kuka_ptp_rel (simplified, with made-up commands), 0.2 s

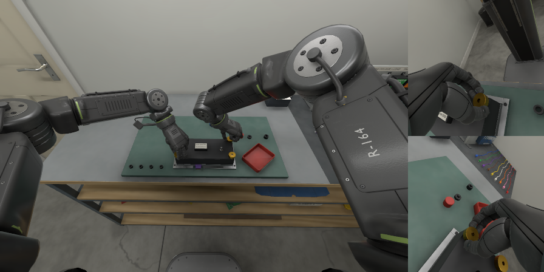R joints 112 -1 -141 82 107 -80 153, 532 -102 90, 0 0 -100, 9 -100 0, 20, tips 13 24 104, 20 57 105, 5 56 105, -8 34 52, -17 33 47. L joints 90 35 -105 88 129 -73 -93, 457 97 89, 0 0 -100, 71 70 0, 20, tips 13 -21 104, 20 -52 105, 5 -54 105, -8 -34 53, -17 -33 48. Torso joints 744. Base. Head 0 49. Camera 133 1 561, 66 0 -75, 0 -100 0

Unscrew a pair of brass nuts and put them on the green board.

R: PTP_REL {A1 2.17, A2 1.22, A3 -0.68, A4 6.37, A5 -6.95, A6 5.20, A7 -4.57}
R: GRIP(4.4)
R: SET_ring({ring_x 0.1, ring_y -0.1, ring_z -1.3})
R: SET_little({little_x -0.7, little_y 0.0, little_z -1.2})
L: PTP_REL {A1 0.89, A2 3.89, A3 -1.36, A4 4.98, A5 -1.02, A6 8.95, A7 10.47}
L: GRIP(4.8)
L: SET_ring({ring_x 0.0, ring_y 0.1, ring_z -1.0})
L: SET_little({little_x 0.5, little_y 0.0, little_z -1.4})
SET_torso({t1 1.1})
